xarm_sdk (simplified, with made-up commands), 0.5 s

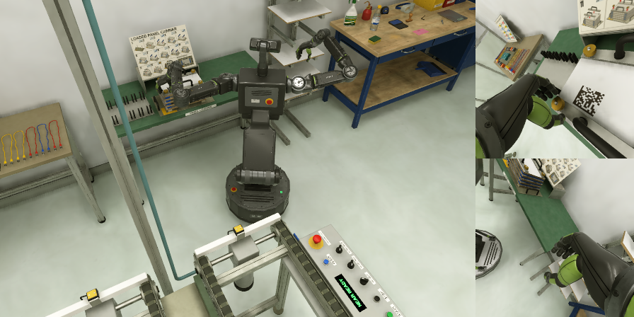R 337 -265 1172, 2 0 -100, 43 90 1, 46, tips 15 16 124, 21 78 125, 4 78 125, -13 78 122, -28 80 109. L 134 651 1022, 0 0 -100, -3 -100 0, 46, tips 15 -16 124, 21 -76 125, 4 -77 125, -13 -77 121, -27 -79 109. Base. Camera -1790 -12 2442, 68 6 -73, 8 -100 -1
right.set_servo_cartesian([336.6, -264.7, 1172.5, 179.4, 0.8, 154.5])
right.set_gripper_position(411)
right.move_thumb(14.6, 16.2, 124.5)
right.move_index(21.4, 77.6, 125.2)
right.move_middle(3.6, 77.5, 125.2)
right.move_ring(-12.9, 78.0, 121.5)
right.move_little(-27.8, 79.8, 109.5)
left.set_servo_cartesian([134.2, 650.7, 1022.0, -179.9, -0.2, -1.5])
left.set_gripper_position(405)
left.move_thumb(14.7, -15.8, 124.5)
left.move_index(21.3, -76.5, 125.1)
left.move_middle(3.6, -76.6, 125.3)
left.move_ring(-12.7, -76.6, 121.3)
left.move_little(-27.3, -78.6, 108.9)
base.move(0.0, 0.0, 0.0)

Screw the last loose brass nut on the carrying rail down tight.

right.set_servo_cartesian([337.0, -265.0, 1172.3, 179.4, 0.8, 154.5])
right.set_gripper_position(412)
right.move_thumb(14.4, 16.0, 124.5)
right.move_index(21.4, 77.5, 125.2)
right.move_middle(3.8, 78.0, 125.1)
right.move_little(-28.0, 80.2, 108.9)
left.set_servo_cartesian([135.8, 649.7, 1022.0, -180.0, -0.2, -1.5])
left.set_gripper_position(333)
left.move_thumb(14.8, -21.2, 124.5)
left.move_index(21.3, -73.0, 125.1)
left.move_middle(3.6, -72.1, 125.2)
left.move_ring(-12.7, -72.6, 121.3)
left.move_little(-27.3, -73.7, 108.9)
base.move(0.0, 0.2, 0.0)
